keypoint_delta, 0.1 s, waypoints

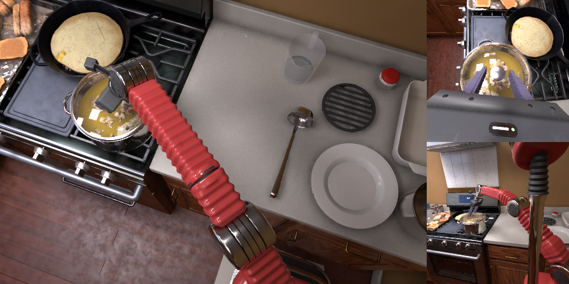R -296 906 459, -46 85 27, 51 0 86, 64. Camera 1123, 0 94 33, 100 0 0

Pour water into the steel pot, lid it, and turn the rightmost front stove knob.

R502498498501501500500499501
